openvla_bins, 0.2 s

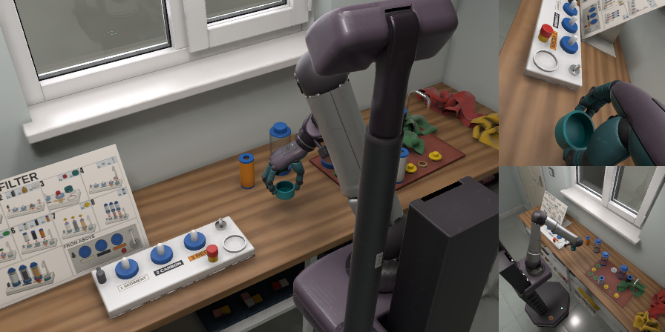R 96 57 1462, 4 79 61, -99 10 -6, 48, tips 16 15 124, 24 78 125, 6 77 126, -10 43 56, -22 42 51. Base. Camera 1868, -4 -79 -61

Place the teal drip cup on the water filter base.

100 147 113 128 128 128 88 128 128 128 128 128 128 128 128 128 128 128 128 128 128 128 128 128 128
